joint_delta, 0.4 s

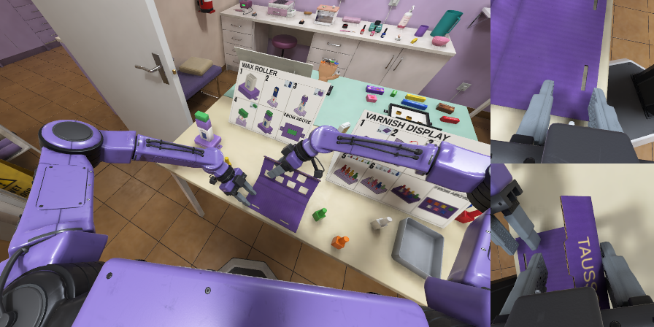R joints 103 43 62 103 -43 -51 -8, 489 -63 897, -2 56 -83, 88 -38 -28, 60. L joints 98 37 50 105 -21 -41 -80, 395 25 821, -26 -66 -70, -93 37 0, 40. Torso joints 732. Base. Head 7 55. Camera 120 9 1438, 57 7 -82, 12 -99 0

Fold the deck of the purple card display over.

R548521499615481515597499 L494493497494496502499499 T499 B500500500
